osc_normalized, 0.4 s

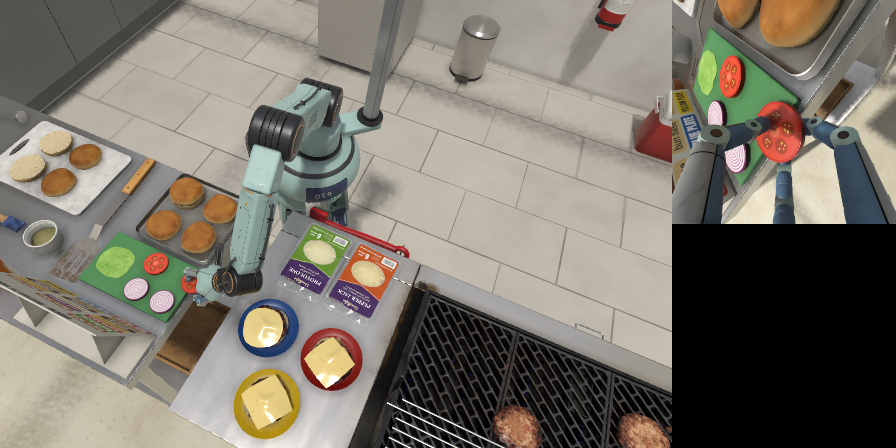R 313 -464 3, -48 -48 -74, 52 52 -68, 29, tips 0 -26 146, 18 11 146, -18 11 146. Base. Camera 901 -339 1121, -49 23 -84, 35 93 5

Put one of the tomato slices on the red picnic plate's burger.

[-0.020, -0.025, 0.050, -0.017, 0.022, 0.000, 0.72, 0.000, 0.028, 0.000, -0.026, -0.013, 0.001, 0.024, -0.016, 0.000, 0.000, 0.000, 0.000]
